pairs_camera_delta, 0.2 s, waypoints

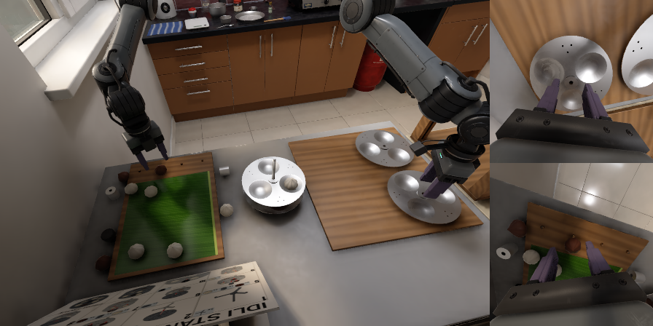R -283 -9 740, 5 67 74, 79 -48 38, 54. L 489 60 623, 6 67 74, 31 -71 63, 45. Base. Camera 587, -5 -68 -74

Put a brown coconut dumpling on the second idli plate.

R: position x=+4 y=+12 z=+9 | L: position x=+0 y=+0 z=+0 | base forward=+0 left=+0 turn_left=+0.0
